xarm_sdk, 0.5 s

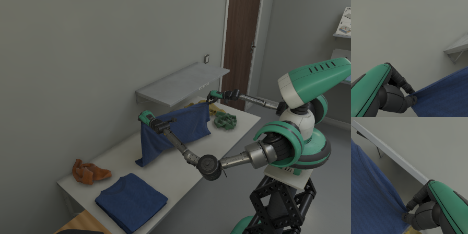R 668 -266 288, 56 8 -82, 81 14 57, 0, tips 15 36 125, 17 51 126, 6 45 63, -10 43 56, -22 42 51. L 744 298 383, 69 -15 -71, -69 15 -70, 0, tips 15 -36 125, 17 -52 126, 7 -45 63, -10 -43 56, -22 -42 51. Base. Camera -194 1116 1170, 55 -65 -53, -77 -64 -2
right.set_servo_cartesian([668.3, -265.9, 287.6, 145.5, 0.6, 99.4])
right.set_gripper_position(0)
right.move_thumb(15.1, 36.2, 125.3)
right.move_index(16.6, 51.4, 125.6)
right.move_middle(6.1, 44.9, 62.6)
right.move_ring(-10.1, 43.0, 55.9)
right.move_little(-21.9, 42.0, 50.8)
left.set_servo_cartesian([743.7, 298.1, 382.6, -135.2, -0.1, -102.4])
left.set_gripper_position(0)
left.move_thumb(14.8, -36.5, 125.3)
left.move_index(16.5, -51.6, 125.7)
left.move_middle(6.5, -44.8, 62.9)
left.move_ring(-10.1, -42.9, 55.7)
left.move_little(-22.0, -41.9, 50.9)
base.move(0.0, 0.0, 0.0)

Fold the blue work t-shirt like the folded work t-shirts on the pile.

right.set_servo_cartesian([646.6, -267.9, 263.7, 148.0, 0.8, 98.7])
right.move_thumb(17.9, 61.9, 114.8)
right.move_index(21.4, 27.2, 113.8)
right.move_middle(6.1, 44.9, 62.5)
right.move_ring(-10.3, 43.2, 55.9)
right.move_little(-21.4, 41.7, 51.2)
left.set_servo_cartesian([712.9, 300.7, 352.2, -138.6, -0.3, -101.9])
left.move_thumb(17.6, -63.9, 114.3)
left.move_index(21.6, -26.4, 114.2)
left.move_middle(6.6, -44.7, 62.9)
left.move_ring(-10.2, -43.1, 55.3)
left.move_little(-21.4, -41.0, 51.5)
base.move(-0.1, -0.1, 0.0)
